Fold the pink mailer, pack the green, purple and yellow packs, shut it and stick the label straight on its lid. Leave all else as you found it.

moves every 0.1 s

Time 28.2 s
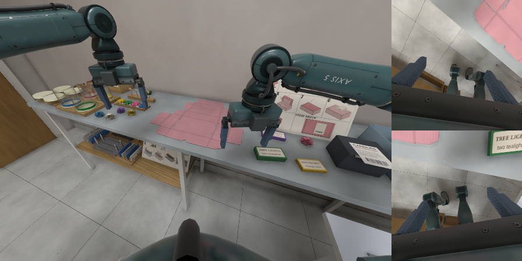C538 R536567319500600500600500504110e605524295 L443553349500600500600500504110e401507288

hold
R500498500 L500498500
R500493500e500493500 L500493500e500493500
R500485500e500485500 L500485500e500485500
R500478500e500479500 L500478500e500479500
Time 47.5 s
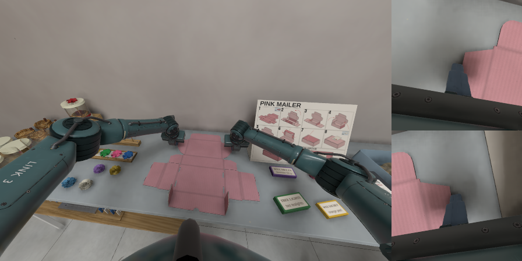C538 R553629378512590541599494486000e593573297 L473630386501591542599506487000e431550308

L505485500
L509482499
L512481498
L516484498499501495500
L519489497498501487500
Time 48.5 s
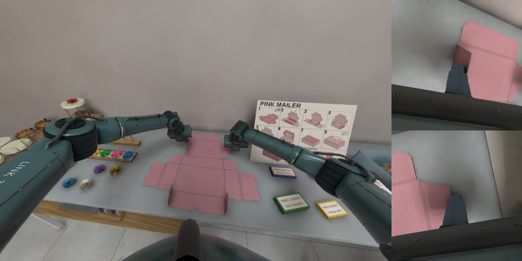C538 R553630378512590541599494486000e592574297 L490623384525588539597478487000e429550308

L527523496
R494503500 L517521498
R490502501 L509512499
R489501501
R489499501
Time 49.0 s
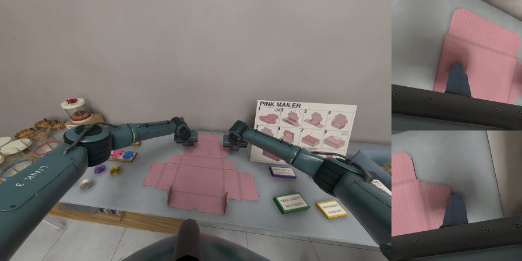C538 R552629378512590541599493486000e592574298 L495629383525588540597478487000e436555308

R490493501
R490485501
R487480501
R485480502
R483483502501499506500
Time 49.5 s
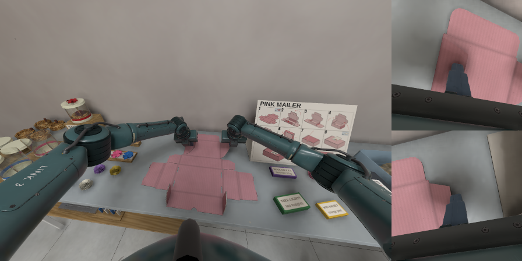C538 R548622378512590541599494486000e591572299 L495629383525588540597478487000e436554308

R482488502502499513500 L503502499
R480495502502499518500
R476502502502499520500
R470509502501499516500
R467513503501500509500
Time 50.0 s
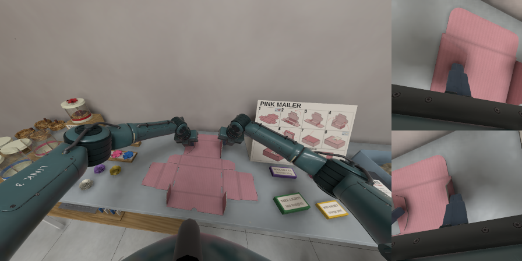C538 R538621380487589544597520487000e592574297 L496629383525588540597478487000e436555308

R467517504501500504500
R472523503
R482521502e486505504
R490511501
R500496500499499498500 L497494500500500502500
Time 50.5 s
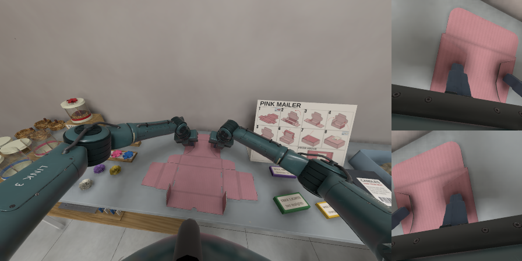C538 R528627381486588545597522487000e584577300 L495629383525588540597478487000e436554308

R508482499498499494500 L490481501500500507500
R519470498499500489500 L479470503501500511500
R529469497499500487500 L471468504502500513500e491470502
R533476487496500488500 L465476496499500512500
R534486471492500493500 L460486481495500509500
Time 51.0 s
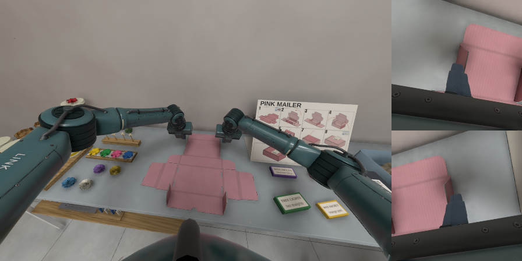C538 R540615376503591540599503487000e588570301 L482616382508592539599497487000e431543308

R532499459490500496500 L458499468491500507500
R527512454489500497500 L461512462490500506500
R523522453489500497500e514504490 L466522461490500505500e473498492
R522527453488501498500e523504480 L467527461490500505500
R517522463491501499500 L475521469492500504500
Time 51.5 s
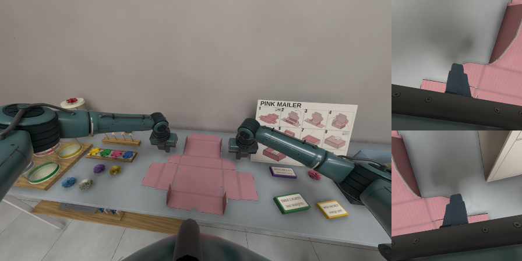C538 R554623353507597522599496486000e603571291 L464624363499597524599504486000e415539304

R509511481 L488511484495500502500
L497503496498500501500
hold
hold
R496509499 L499508501
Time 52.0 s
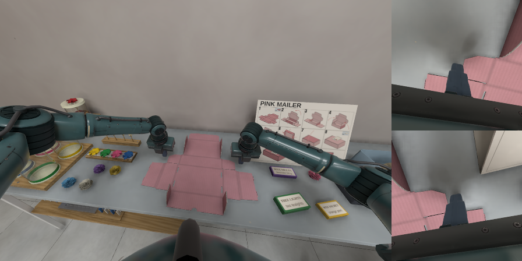C538 R554624351508598520599495486000e605572289 L462626361498598521599505486000e413540303

R493517497500501500500 L498516501500501500500
R493517498 L500517500
R495509500 L503510500
R492504501 L506504499
R489501501 L506501500
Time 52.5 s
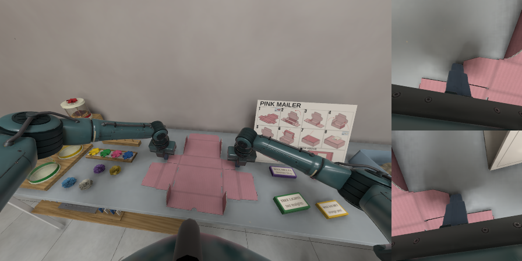C538 R551630350508598520599495485000e602575290 L463631361498598521599505485000e414544304

R489499501
R492495501
R491487501
R489479502
R485477502
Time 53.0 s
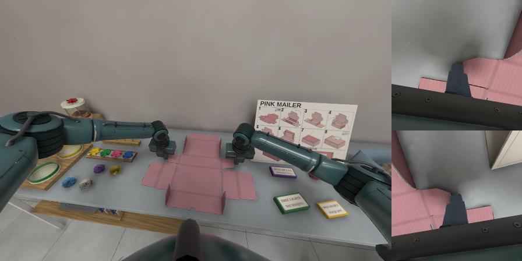C538 R549624351509598520599494485000e601573292 L462631361497598521599507486000e415544304

R483479502500499503500
R482484502501499509500
R481491502502500516500
R477499502503500519500
R472505504502500517500
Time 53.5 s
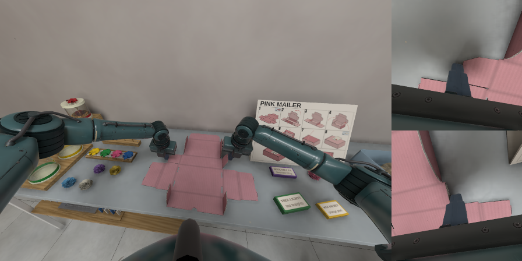C538 R539618352489597523598515486000e601574291 L463631361497598521599506485000e415544304

R468510504502500512500e491509502
R467515505501500506500
R472522504
R477525503 L501500500
R487518501 L504500499
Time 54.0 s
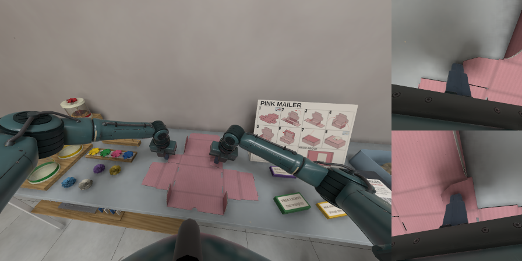C538 R525628354482595524596522486000e593579293 L463631361498598521599506486000e415544304

R495507501 L506499499
L508497499
L508494499
L510487498
L512481498
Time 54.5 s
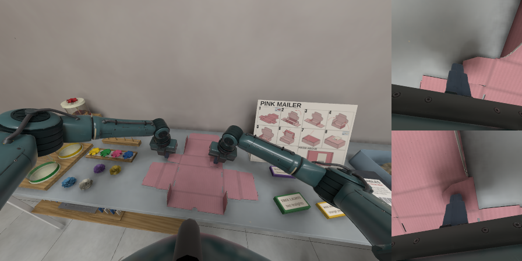C538 R525628354482596524597521486000e592579294 L464627361496598522599507486000e415542304

L516478497e503487501
L518480497499501497500e504486501
L519486496498501491500
L520493496497500484500
R498504500 L523501496497500481500
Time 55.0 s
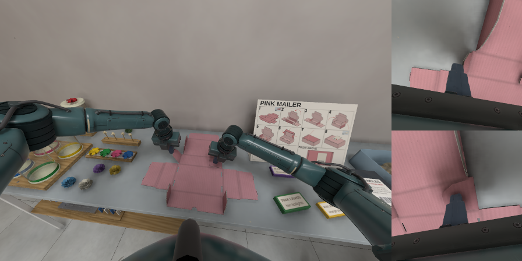C538 R525627354482595524596522486000e592579294 L472618359510598519599492486000e414538304

L526505497498500483500
L530510496498500488500
L531516496499500494500
L529523497
L523526498e521513506
